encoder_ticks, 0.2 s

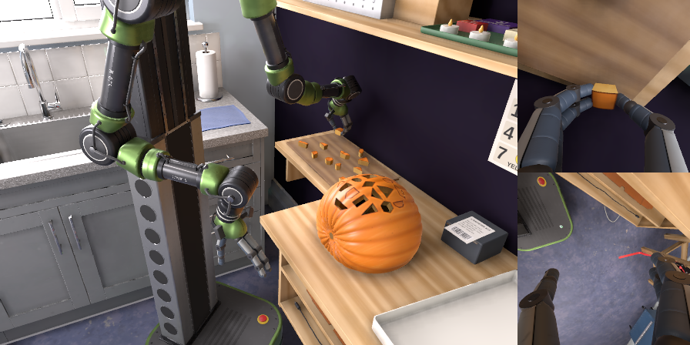R joints -7 -31 117 5 -107 16, 258 -203 67, 30 -6 -95, 94 -14 31, 126, tips 0 -75 146, 12 74 147, -12 74 147. L joints 64 15 68 -40 -77 -74, 248 718 59, 12 21 -97, -92 38 -3, 28, tips 0 23 145, 12 -22 146, -12 -22 146. Torso joints 815. Base. Camera 626 -830 778, -39 76 -52, 90 45 -1
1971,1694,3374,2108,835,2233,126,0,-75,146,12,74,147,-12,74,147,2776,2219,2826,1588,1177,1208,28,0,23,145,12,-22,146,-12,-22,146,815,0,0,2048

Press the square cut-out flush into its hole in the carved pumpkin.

1971,1694,3374,2108,835,2233,126,0,-75,146,12,74,147,-12,74,147,2777,2216,2847,1590,1163,1194,13,0,14,142,12,-15,144,-12,-16,145,815,0,0,2048
